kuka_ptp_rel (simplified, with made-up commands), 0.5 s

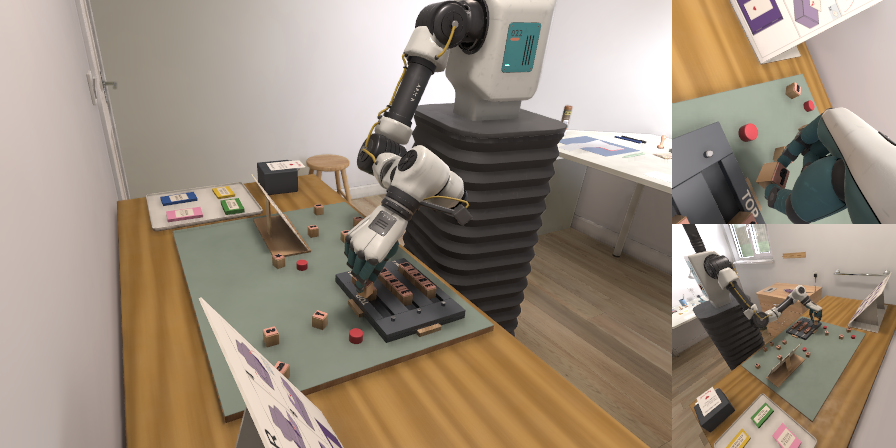R joints 4 27 98 -11 -89 47, 398 -484 93, -20 -16 -97, 61 -79 0, 9, tips 16 29 124, 15 62 125, 7 45 63, -10 42 56, -22 42 51. Torso joints 436. Base. Camera 1022 -719 534, -87 25 -44, 27 96 2

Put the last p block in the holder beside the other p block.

PTP_REL {A1 5.73, A2 -6.82, A3 -6.26, A4 -9.30, A5 -12.04, A6 14.75}
GRIP(0.0)
